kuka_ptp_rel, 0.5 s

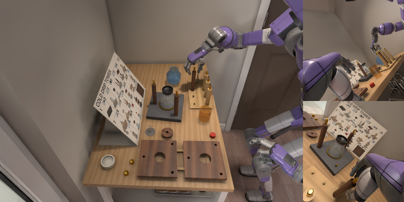R joints 70 48 -31 124 45 -90 37, 509 -195 144, 0 0 -100, 99 17 0, 36, tips 15 21 124, 24 72 125, 6 73 125, -10 40 66. L joints -15 19 43 121 129 -65 -88, 294 283 95, 58 -53 -62, -46 42 -78, 73, tips 15 -3 125, 24 -91 126, 6 -90 125, -10 -40 66. Torso joints 362. Base. Camera 644 781 827, 9 -73 -68, -100 -7 -5

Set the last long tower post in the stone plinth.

R: PTP_REL {A1 -0.96, A2 0.17, A3 -0.19, A4 -0.11, A5 -0.65, A6 0.99, A7 -0.06}
R: GRIP(30.4)
R: SET_thumb({thumb_x 0.1, thumb_y 3.0, thumb_z 0.0})
R: SET_index({index_x 0.1, index_y -3.3, index_z 0.1})
R: SET_middle({middle_x 0.0, middle_y -5.0, middle_z 0.0})
L: GRIP(73.1)
